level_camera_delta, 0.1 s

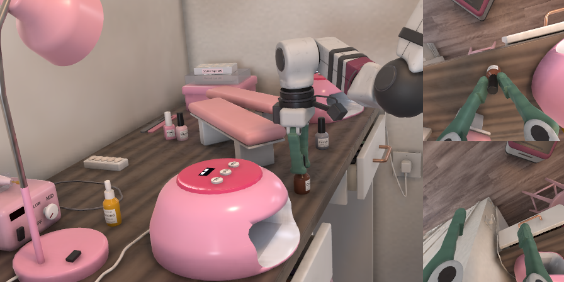R 639 329 1362, 0 100 0, -94 0 -34, 100. L 137 380 955, 0 100 0, -40 0 -92, 16. Camera 440, -3 31 95, 100 10 0

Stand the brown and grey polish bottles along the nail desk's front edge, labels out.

R499500500 L500501500500500500514
